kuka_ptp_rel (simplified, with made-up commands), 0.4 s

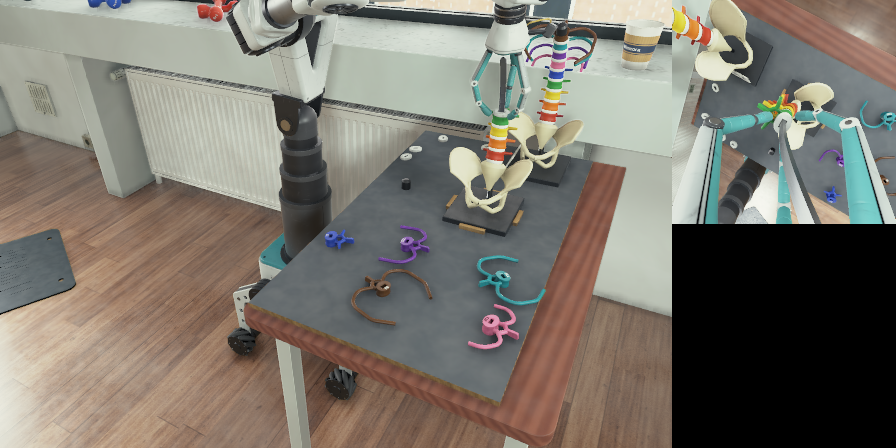R joints 122 31 -114 88 -60 73 -38, 566 -31 998, 1 19 -98, -5 -98 -19, 41, tips 0 -27 200, 23 13 200, -23 13 200. Torso joints 287. Base. Camera 816 -1170 1451, -43 71 -55, 87 50 -4

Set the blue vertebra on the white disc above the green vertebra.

PTP_REL {A1 2.38, A2 2.93, A3 0.76, A4 2.42, A5 1.00, A6 3.18, A7 0.42}
GRIP(40.4)
